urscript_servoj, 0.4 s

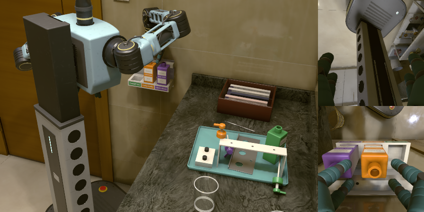R joints 103 0 -104 75 -73 80 134, 454 74 950, 0 0 -100, -48 88 0, 60, tips 19 -37 131, 19 39 131, -19 37 131, -19 -37 131. L joints -41 40 10 137 -112 106 -31, 155 229 790, -41 -39 -82, 54 -83 13, 112, tips 19 66 131, 19 -66 131, -19 -66 131, -19 66 131. Torso joints 668. Base. Camera -650 -1152 1644, 59 63 -51, 73 -68 1
servoj([1.8046, -0.0051, -1.8103, 1.3175, -1.2785, 1.4005, 2.3412]) # right
rq_move(119) # right
set_thumb([0.019, -0.037, 0.131]) # right
set_index([0.019, 0.039, 0.131]) # right
set_middle([-0.019, 0.037, 0.131]) # right
set_ring([-0.019, -0.037, 0.131]) # right
servoj([-0.7087, 0.6921, 0.1678, 2.3968, -1.9495, 1.8428, -0.5474]) # left
rq_move(0) # left
set_thumb([0.019, 0.066, 0.131]) # left
set_index([0.019, -0.066, 0.131]) # left
set_middle([-0.019, -0.066, 0.131]) # left
set_ring([-0.019, 0.066, 0.131]) # left
set_torso([0.668])
set_base([0.000, 0.000, 0.0000])

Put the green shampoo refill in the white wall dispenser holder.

servoj([1.8265, 0.2760, -1.7783, 1.4351, -1.2070, 1.5464, 2.0041]) # right
rq_move(121) # right
set_thumb([0.019, -0.038, 0.131]) # right
set_index([0.019, 0.037, 0.131]) # right
servoj([-0.7083, 0.6920, 0.1673, 2.3974, -1.9500, 1.8430, -0.5465]) # left
set_base([0.000, 0.000, 0.0005])
